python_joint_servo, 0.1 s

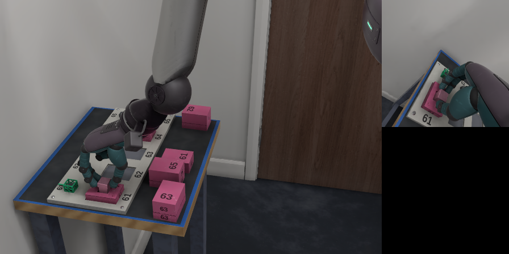R joints -9 78 11 91 28 -35 -24, 585 150 35, 9 -1 -100, 100 3 9, 20, tips 15 30 124, 24 65 125, 6 65 125, -10 43 56, -22 41 51. Torso joints 887. Base. Camera 260 761 572, 21 -82 -53, -97 -24 -1
arm.servo_j([-0.163, 1.353, 0.195, 1.590, 0.483, -0.604, -0.418])
arm.gripper.move(0.020)
arm.move_thumb(0.015, 0.030, 0.124)
arm.move_index(0.024, 0.065, 0.125)
arm.move_middle(0.006, 0.065, 0.125)
arm.move_ring(-0.010, 0.043, 0.056)
arm.move_little(-0.022, 0.041, 0.051)
torso.move(0.887)
base.move(0.000, 0.000, 0.000)

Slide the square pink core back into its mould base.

arm.servo_j([-0.156, 1.306, 0.194, 1.635, 0.486, -0.600, -0.418])
arm.gripper.move(0.054)
arm.move_thumb(0.015, 0.009, 0.124)
arm.move_index(0.024, 0.084, 0.125)
arm.move_middle(0.006, 0.084, 0.125)
arm.move_ring(-0.010, 0.042, 0.059)
arm.move_little(-0.022, 0.041, 0.054)
